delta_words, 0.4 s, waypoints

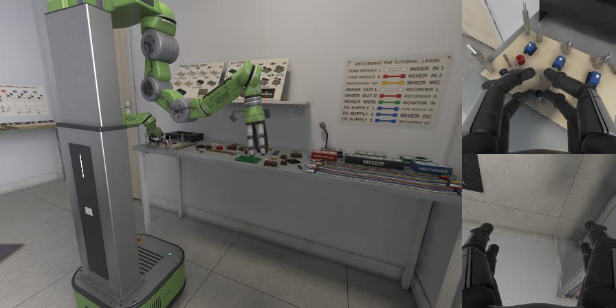R 105 165 741, 18 98 -9, 24 5 97, 126, tips 18 -74 147, 18 74 147, -18 74 147, -18 -74 147. L -513 277 1498, -5 61 79, 100 0 6, 11, tips 18 14 147, 18 -13 146, -18 -14 147, -18 14 147. Base. Camera 1107, 1 24 97, 100 -2 0

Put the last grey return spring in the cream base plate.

R right 0 tipaway 0i500500500m500500500r500500500 L right 1 away 1 open 2t500503500i500497500m500506497r500493496 B501500500
